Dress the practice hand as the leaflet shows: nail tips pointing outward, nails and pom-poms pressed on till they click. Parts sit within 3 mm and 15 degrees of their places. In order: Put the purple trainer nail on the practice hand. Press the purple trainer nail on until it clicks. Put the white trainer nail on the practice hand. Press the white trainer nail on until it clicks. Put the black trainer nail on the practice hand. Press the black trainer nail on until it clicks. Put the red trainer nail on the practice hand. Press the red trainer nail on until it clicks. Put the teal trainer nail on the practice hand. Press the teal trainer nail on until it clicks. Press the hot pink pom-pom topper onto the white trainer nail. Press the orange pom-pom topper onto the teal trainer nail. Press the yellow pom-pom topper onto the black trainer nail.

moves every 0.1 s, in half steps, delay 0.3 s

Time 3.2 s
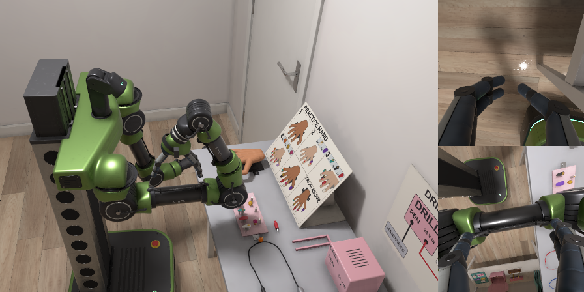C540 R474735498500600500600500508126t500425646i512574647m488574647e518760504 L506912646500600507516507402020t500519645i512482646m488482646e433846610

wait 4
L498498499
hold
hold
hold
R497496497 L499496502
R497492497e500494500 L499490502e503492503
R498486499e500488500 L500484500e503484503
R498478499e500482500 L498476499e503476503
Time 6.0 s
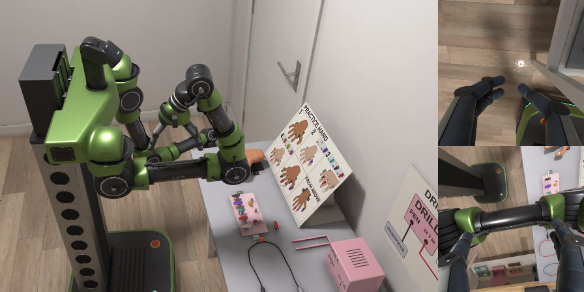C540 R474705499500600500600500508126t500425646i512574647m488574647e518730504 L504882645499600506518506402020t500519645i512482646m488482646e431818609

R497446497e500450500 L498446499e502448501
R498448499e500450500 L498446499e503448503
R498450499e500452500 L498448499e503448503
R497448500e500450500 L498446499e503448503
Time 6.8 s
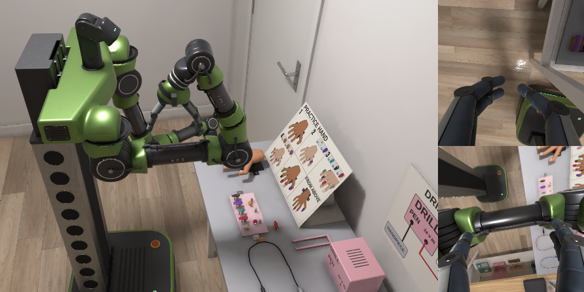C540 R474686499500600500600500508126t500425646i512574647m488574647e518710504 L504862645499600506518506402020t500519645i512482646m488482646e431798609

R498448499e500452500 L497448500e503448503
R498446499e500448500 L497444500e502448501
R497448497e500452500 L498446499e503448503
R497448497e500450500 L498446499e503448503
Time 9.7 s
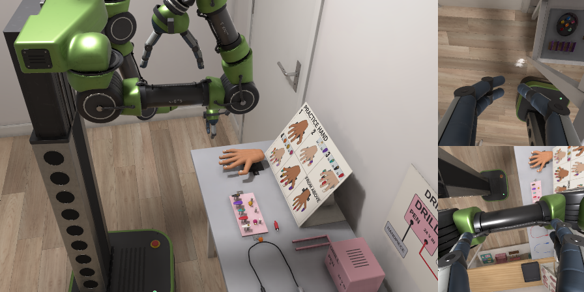C540 R474635498500600500600500508126t500425646i512574647m488574647e518660504 L504812645499600506518506402020t500519645i512482646m488482646e431747609

R497442497e501444498 L498440499e503450503
R497436497e500440500 L498434499e503448503
R497440497e500444500 L498438499e503448503
R497446497e500448500 L498444499e503448503
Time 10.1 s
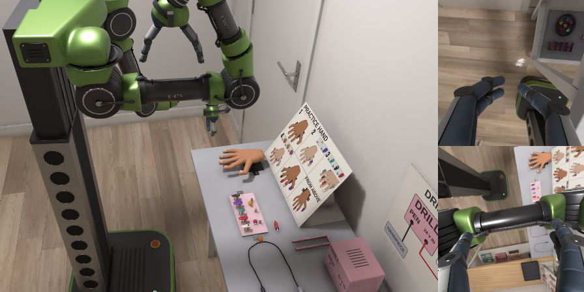C540 R474630498500600500600500508126t500425646i512574647m488574647e518655504 L504807645499600506518506402020t500519645i512482646m488482646e431742609

R498448499e500452500 L498448499e503448503
R497448500e500452500 L498448499e503448503
R496448499e500452500 L497448500e503448503
R496448499e500452500 L497448500e503448503
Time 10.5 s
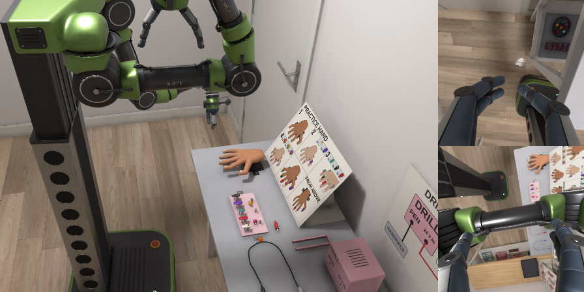C540 R474619498500600500600500508126t500425646i512574647m488574647e518645504 L504796645499600506518506402020t500519645i512482646m488482646e431733609

R497450497e501452498 L498448499e503448503
R497450497e501452498 L498448499e503448503
R497450497e501454498 L498448499e503448503
R497448497e500450500 L498446499e503448503
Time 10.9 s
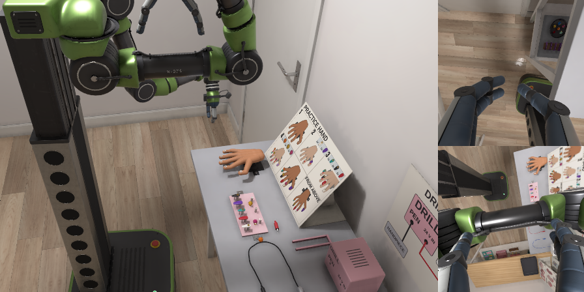C540 R474610499500600500600500508126t500425646i512574647m488574647e518636504 L504787645499600506518506402020t500519645i512482646m488482646e431724609

R497448497e500452500 L498448499e503448503
R497454497e500458500 L498454499e505448504
R496466499e498470499 L498466499e505454504
hold
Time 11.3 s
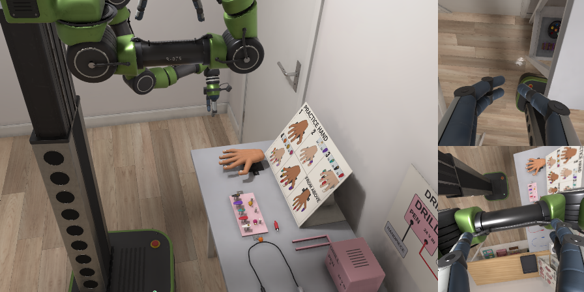C540 R474601498500600500600500508126t500425646i512574647m488574647e518627504 L504778645499600506518506402020t500519645i512482646m488482646e431715609

hold
R498498499
hold
hold
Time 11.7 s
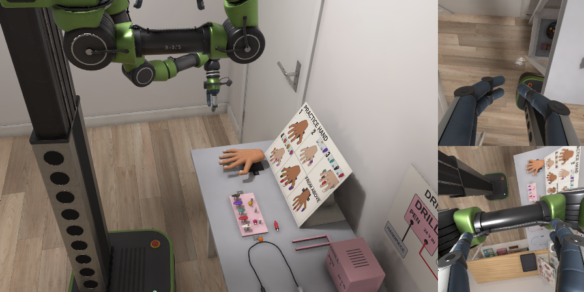C540 R474595498500600500600500508126t500425646i512574647m488574647e518620504 L505772645499600506518506402020t500519645i512482646m488482646e431707609

hold
hold
B502494502
B505483505
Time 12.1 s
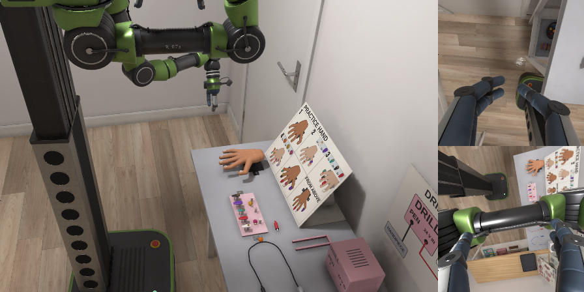C540 R474595499500600500600500508126t500425646i512574647m488574647e518620504 L505772645499600506518506402020t500519645i512482646m488482646e431707609

B508470509
B512459512
B515449515
B516443517
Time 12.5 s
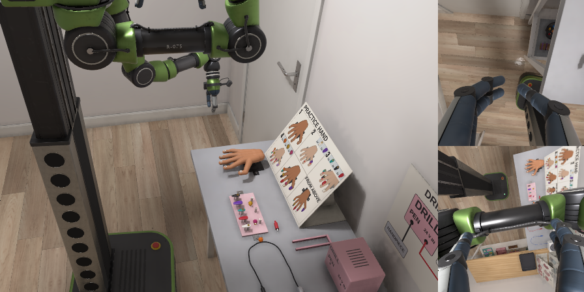C540 R475595497500600499600500510126t500425646i512574647m488574647e520620502 L505772643499600505519505402020t500519645i512482646m488482646e432707606

B517441518
B517441517
B516445516
B514452515
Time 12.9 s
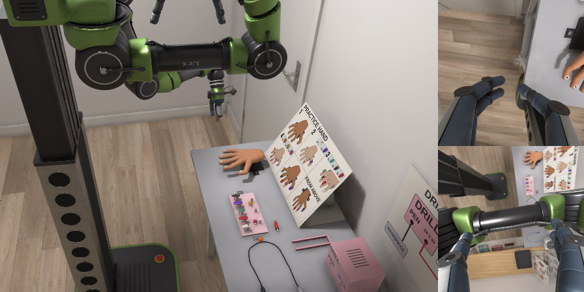C540 R487595475500600500599500514126t500425646i512574647m488574647e529621485 L509772623499600506524506403020t500519645i512482646m488482646e437707587

B512461512
B508471509
B504483505
hold
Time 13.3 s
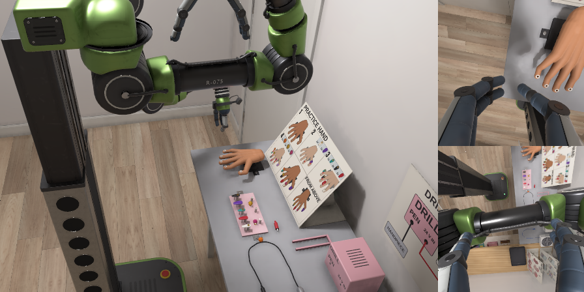C540 R499595457500600500598500519126t500425646i512574647m488574647e541620470 L514772606499600506528506404020t500519645i512482646m488482646e444707566

hold
L495500506
hold
hold
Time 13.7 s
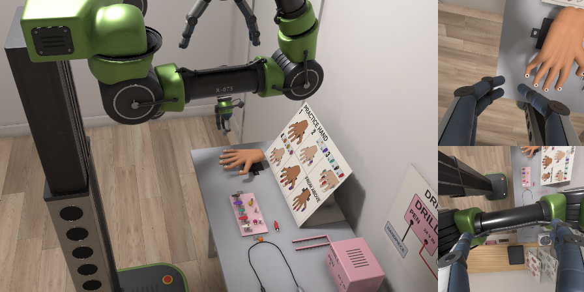C540 R502595453500600500598500520126t500425646i512574647m488574647e545620465 L515772602499600506529506405020t500519645i512482646m488482646e446707558

hold
hold
hold
hold
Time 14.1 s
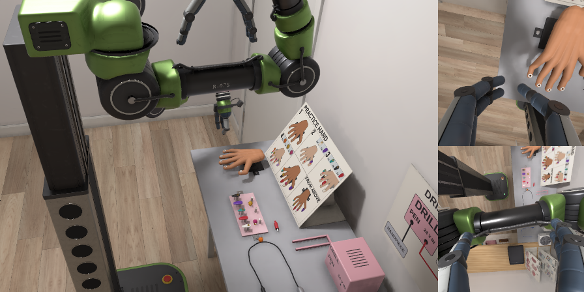C540 R502595454500600500598500520126t500425646i512574647m488574647e545620465 L515772603499600505530505405020t500519645i512482646m488482646e446707559

hold
hold
hold
L503502474
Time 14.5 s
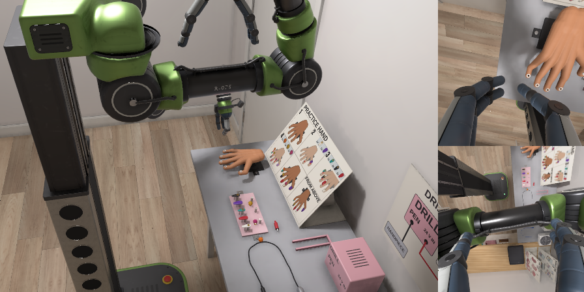C540 R502595453500600500598500520126t500425646i512574647m488574647e545620465 L515772602499600506529506405020t500519645i512482646m488482646e446707558

L506506445
L512510414
L515512395
L515514382
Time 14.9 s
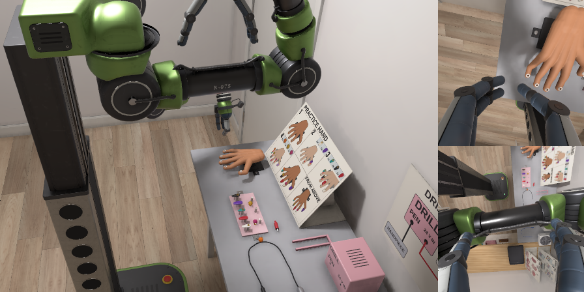C540 R502595454500600500598500520126t500425646i512574647m488574647e545620465 L515772600499600505530506405020t500519645i512482646m488482646e446707558

L515514379
L517514379
L517516379
L517516379
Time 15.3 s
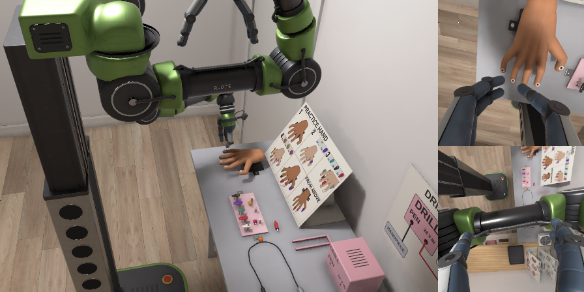C540 R502595453500600500598500520126t500425646i512574647m488574647e545620465 L518774582498600506529506405020t500519645i512482646m488482646e441708552

L517516379
L517516379
L517516379496498499500
L517516379
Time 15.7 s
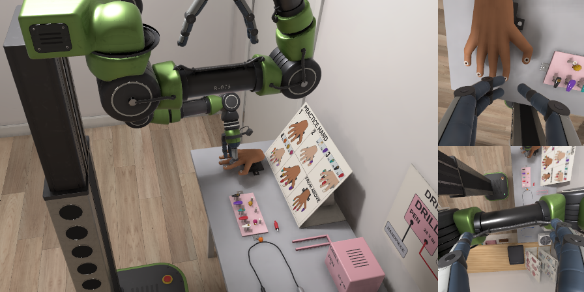C540 R502595453500600500598500520126t500425646i512574647m488574647e545620465 L522778558498600506529507405020t500519645i512482646m488482646e436708547

L516520383
L515530401498500499500
L513540419
L509544440
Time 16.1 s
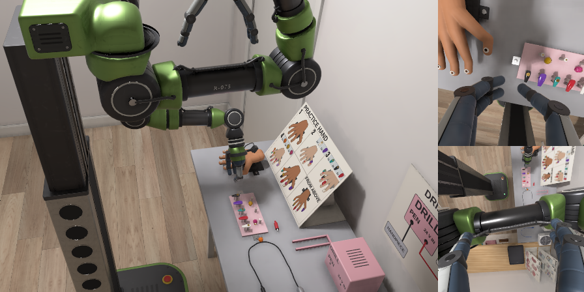C540 R502595453500600500598500520126t500425646i512574647m488574647e545620465 L525781540498600505530506405020t500519645i512482646m488482646e436708546

L507542457
L502530476
hold
hold
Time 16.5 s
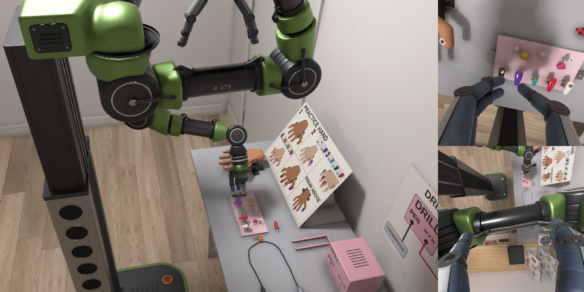C540 R502595453500600500598500520126t500425646i512574647m488574647e545620465 L528789525498600505530506405020t500519645i512482646m488482646e440708546

hold
hold
hold
hold
L501508498
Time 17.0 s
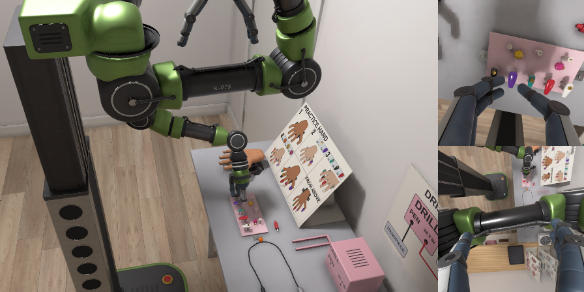C540 R502595453500600500598500520126t500425646i512574647m488574647e545620465 L528791524498600505530505405020t500519645i512482646m488482646e441708545

L503518500
L503526500
L500528500
L498524499
L498516499
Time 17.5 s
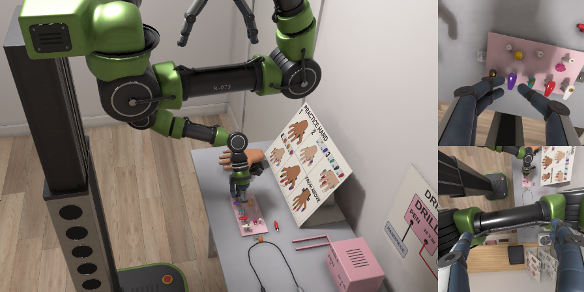C540 R502595453500600500598500520126t500425646i512574647m488574647e545620465 L528793524498600505530505405020t500519645i512482646m488482646e442708545

L500508500
L500504500
hold
hold
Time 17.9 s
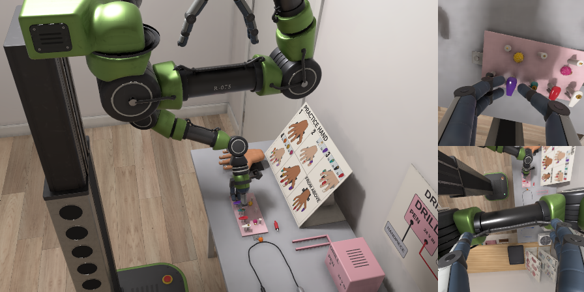C540 R502595453500600500598500520126t500425646i512574647m488574647e545620465 L529797524498600505530505405020t500519645i512482646m488482646e444708545

hold
Lt500496500i500504500m500504500
hold
Lt500496500i500504500m500504500
Lt500496500i500504500m500504500
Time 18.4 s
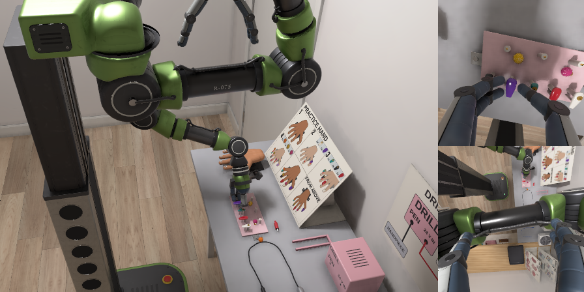C540 R502595453500600500598500520126t500425646i512574647m488574647e545620465 L529797524498600505530505405020t500519645i512482646m488482646e444708545

Lt500501500i500505500m500505500
Lt500498499i500501499m500501499
Lt500495497i500503498m500503498
Lt500493498
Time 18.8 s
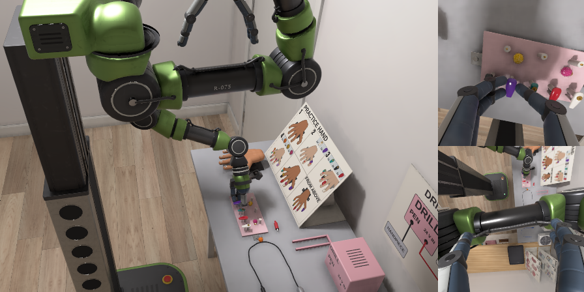C540 R502595453500600500598500520126t500425646i512574647m488574647e545620465 L529797524498600505530505405013t500516646i512485647m488485647e444708545

Lm500503499
Lt500495499i500504499
Lt500496499
Lm500504499
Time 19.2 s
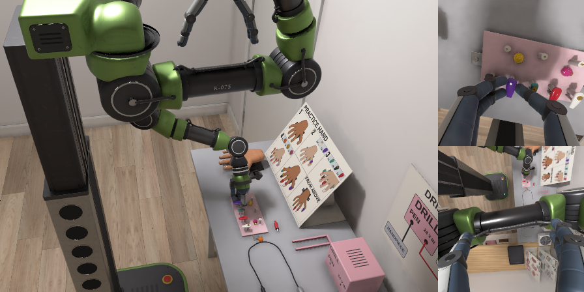C540 R502595453500600500598500520126t500425646i512574647m488574647e545620465 L529797524498600505530505405012t500515645i512486646m488486646e444708545

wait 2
L497488500
L497476500
L497456500
L499438504
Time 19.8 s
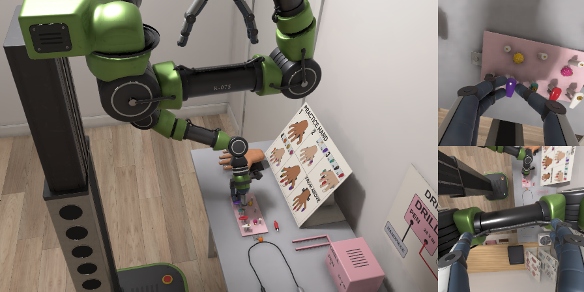C540 R502595453500600500598500520126t500425646i512574647m488574647e545620465 L529797524498600505530505405012t500515645i512486646m488486646e444708545

L498430530
L498436561
L497456597
L496480617
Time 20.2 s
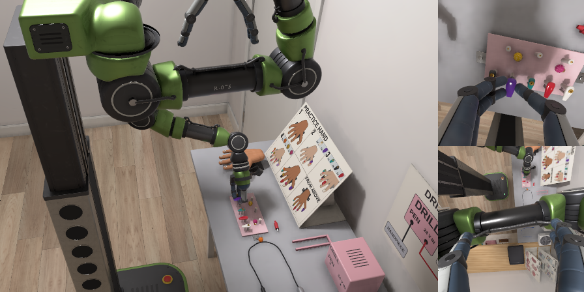C540 R502595453500600500598500520126t500425646i512574647m488574647e545620465 L529791524499600505530505405012t500515645i512486646m488486646e442708545

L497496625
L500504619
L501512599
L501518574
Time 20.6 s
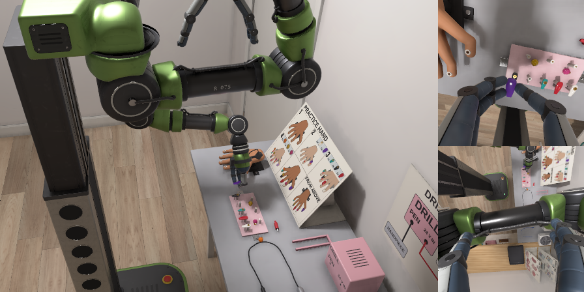C540 R502595453500600500598500520126t500425646i512574647m488574647e545620465 L528782538499600504530505405012t500515645i512486646m488486646e439708547

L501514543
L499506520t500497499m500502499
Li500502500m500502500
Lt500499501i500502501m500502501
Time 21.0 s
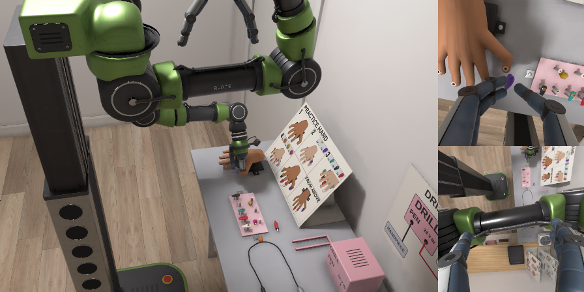C540 R502595454500600500598500520126t500425646i512574647m488574647e545620465 L529784557499600504530504405007t500512644i512488646m488488646e443708549

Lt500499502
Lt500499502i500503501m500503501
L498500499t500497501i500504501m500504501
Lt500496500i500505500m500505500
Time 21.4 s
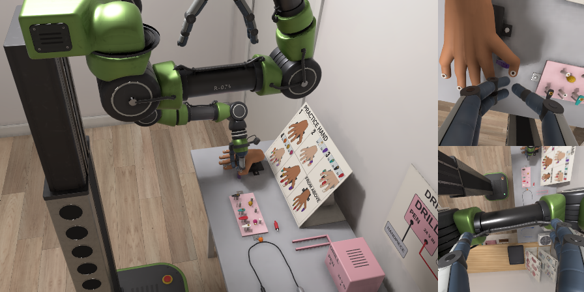C540 R502595453500600500598500520126t500425646i512574647m488574647e545620465 L529785559498600505530505405002t500510644i512490646m488490646e443708549

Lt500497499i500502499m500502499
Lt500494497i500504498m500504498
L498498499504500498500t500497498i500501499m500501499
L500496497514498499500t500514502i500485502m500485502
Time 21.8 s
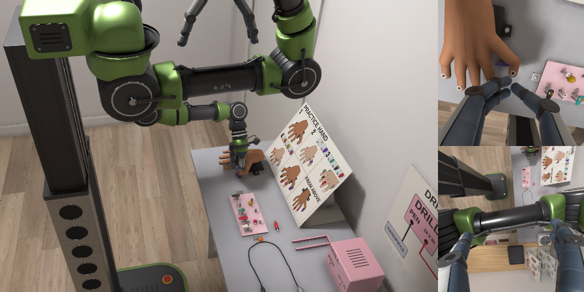C540 R502595453500600500598500520126t500425646i512574647m488574647e545620465 L529785559498600505530505405000t500507646i512494647m488494647e443708549

L502492494524496499500t500534502i500469502m500469502
L505490491534494497500t500537501i500465501m500465501
L506490489541492498500t500530499i500473499m500473499
L505490488545492496500i500483498m500483498
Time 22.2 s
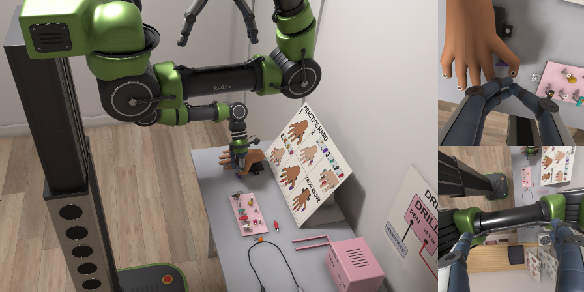C540 R502595453500600500598500520126t500425646i512574647m488574647e545620465 L529785559499600510531509405006t500512646i512488647m488488647e442708548

L507490488545492496500i500491499m500491499
L506492489545492496500
L508492491545492496500
L508494491545492496500
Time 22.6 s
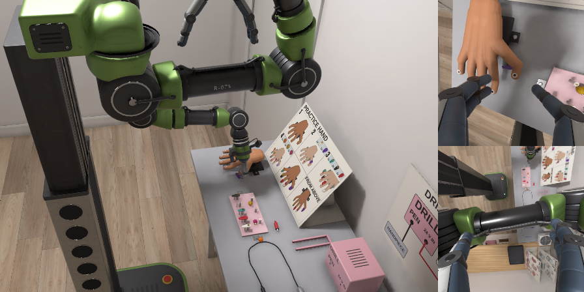C540 R502595453500600500598500520126t500425646i512574647m488574647e545620465 L530783558499595530535529411071t500546646i512458647m488458647e440708547

L506494489545492496500
L506496489545494496500
L506498489545494496500
L508498491545492496500
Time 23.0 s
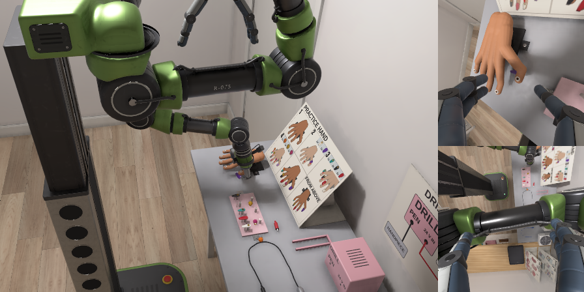C540 R502595453500600500598500520126t500425646i512574647m488574647e545620465 L531782557498583555539551424077t500548646i512454647m488454647e441708546

L508498491545492496500
L506500492544492497500
L506500492541494498500
L505500494534494497500
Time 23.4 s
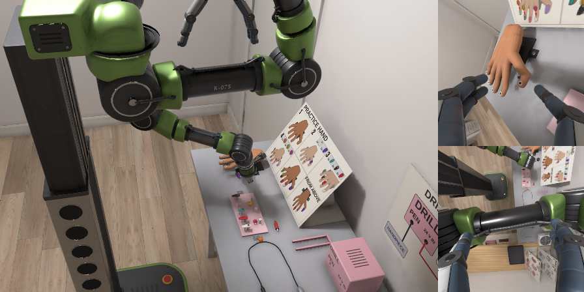C540 R502595453500600500598500520126t500425646i512574647m488574647e545620465 L533781556496562578544571445077t500548646i512454647m488454647e449707542

L504500495525496498500
hold
L498498499
hold
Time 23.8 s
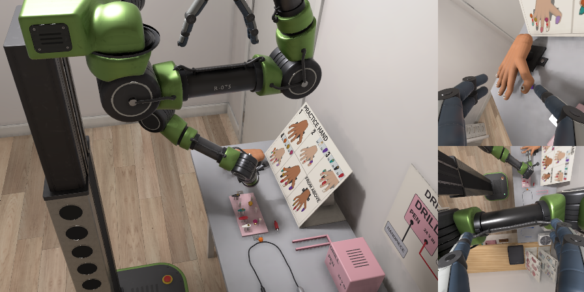C540 R502595453500600500598500520126t500425646i512574647m488574647e545620465 L534781555494544590547581464077t500548646i512454647m488454647e456705538

hold
hold
hold
hold
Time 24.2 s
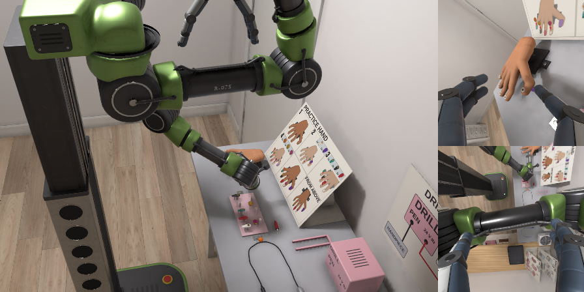C540 R502595453500600500598500520126t500425646i512574647m488574647e545620465 L535781555493538592548582469077t500548646i512454647m488454647e458704536

hold
hold
L496500502
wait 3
L499514502
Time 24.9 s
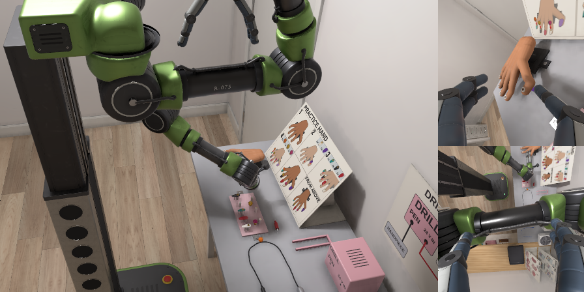C540 R502595453500600500598500520126t500425646i512574647m488574647e545620465 L535781555493539592547582469077t500548646i512454647m488454647e458704536

L497530503
L498542506
L497544510
L493538520
L492528532
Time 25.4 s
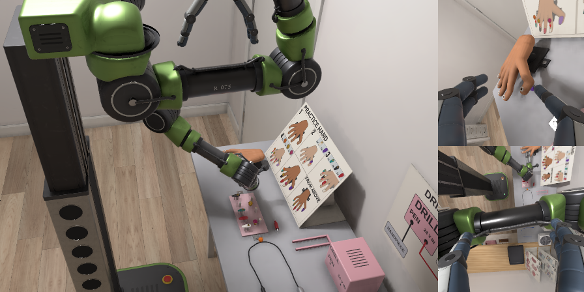C540 R502595453500600500598500520126t500425646i512574647m488574647e545620465 L534783555493538592547582469077t500548646i512454647m488454647e460704536

L488520539
L488514542
L490510541
L492506540
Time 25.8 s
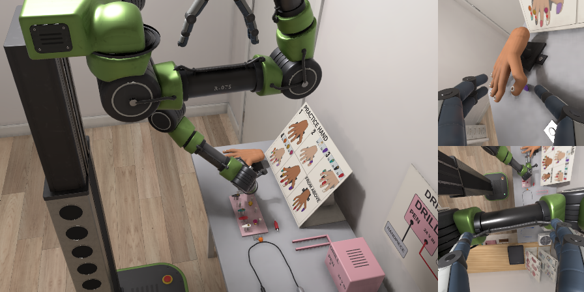C540 R502595453500600500598500520126t500425646i512574647m488574647e545620465 L534791559493538592547583469077t500548646i512454647m488454647e463703536

L492506538
L491504539
L491504536
L490504534
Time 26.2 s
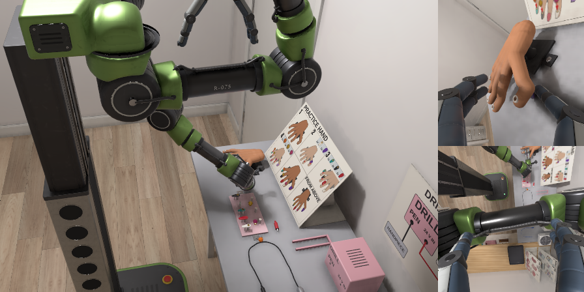C540 R502595453500600500598500520126t500425646i512574647m488574647e545620465 L532793566493539592548582469077t500548646i512454647m488454647e462703538

L492502522
hold
L497500503
hold
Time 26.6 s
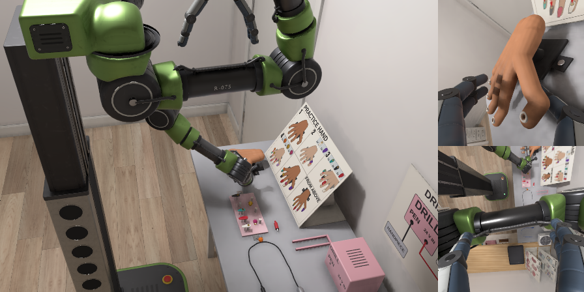C540 R502595453500600500598500520126t500425646i512574647m488574647e545620465 L531794573493539592547582469077t500548646i512454647m488454647e459705541

hold
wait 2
L492498501
L486498498
L481498495
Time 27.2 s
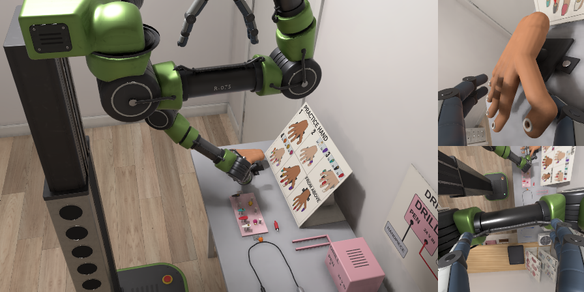C540 R502595453500600500598500520126t500425646i512574647m488574647e545620465 L531794574493539592548582469077t500547646i512454647m488454647e459705541

L480498493
L479498491t500501500
L478500489
L480498486
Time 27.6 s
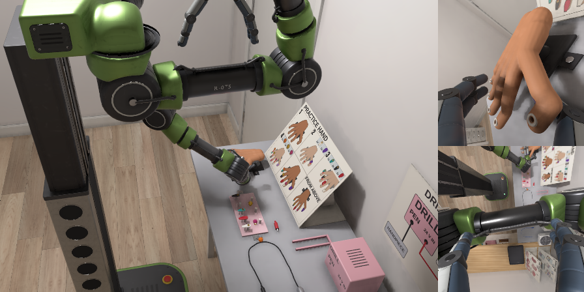C540 R502595453500600500598500520126t500425646i512574647m488574647e545620465 L529794573493539592548582469077t500548646i512454647m488454647e457705541

L480500486
L479500485
L479500485
L477498486
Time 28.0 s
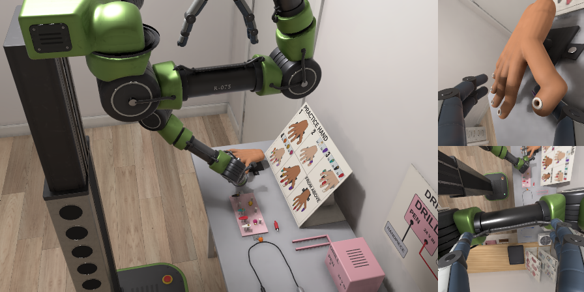C540 R502595453500600500598500520126t500425646i512574647m488574647e545620465 L525794571493539592548582469077t500548646i512454647m488454647e453706541

L477498486
L477498486
L480500486
L486500491
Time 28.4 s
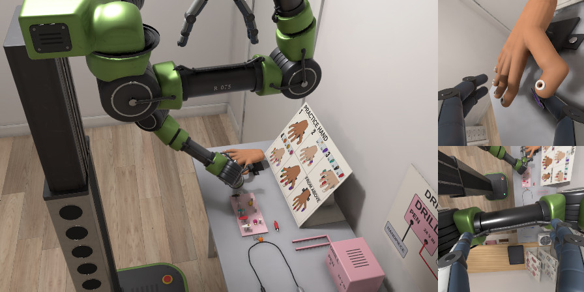C540 R502595453500600500598500520126t500425646i512574647m488574647e545620465 L521794568493539592548582469077t500548646i512454647m488454647e449707541

hold
L496500499
hold
hold
